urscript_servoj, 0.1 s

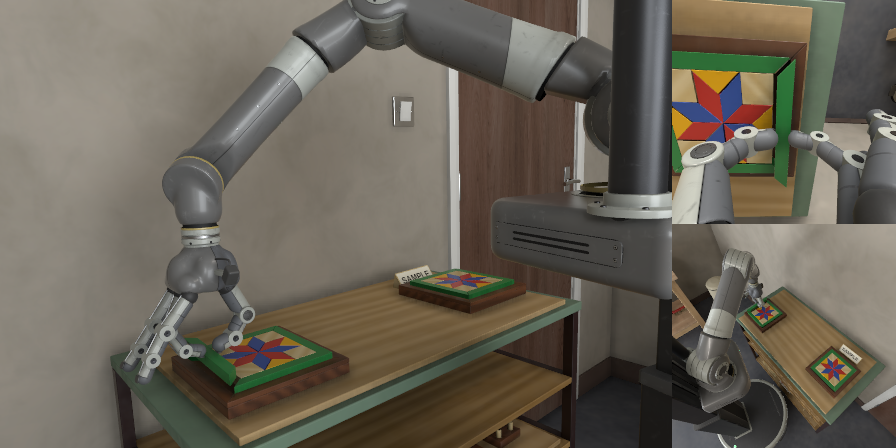R joints -41 56 24 85 -38 53 -46, 384 534 874, -5 2 -100, -25 97 3, 12, tips 0 -20 158, 30 111 168, 0 15 160, -30 115 165. Torso joints 828. Base. Camera -400 635 1182, 91 -39 -14, -40 -92 -5
servoj([-0.7202, 0.9750, 0.4187, 1.4780, -0.6579, 0.9171, -0.7953])
rq_move(235)
set_thumb([0.000, -0.020, 0.158])
set_index([0.030, 0.111, 0.168])
set_middle([0.000, 0.015, 0.160])
set_ring([-0.030, 0.115, 0.165])
set_torso([0.828])
set_base([0.000, 0.000, 0.0000])

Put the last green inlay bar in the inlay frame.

servoj([-0.7266, 0.9829, 0.4144, 1.4748, -0.6603, 0.9095, -0.7877])
rq_move(255)
set_thumb([0.000, -0.017, 0.157])
set_middle([0.000, 0.012, 0.159])
set_ring([-0.030, 0.117, 0.163])
set_base([0.000, 0.000, 0.0002])
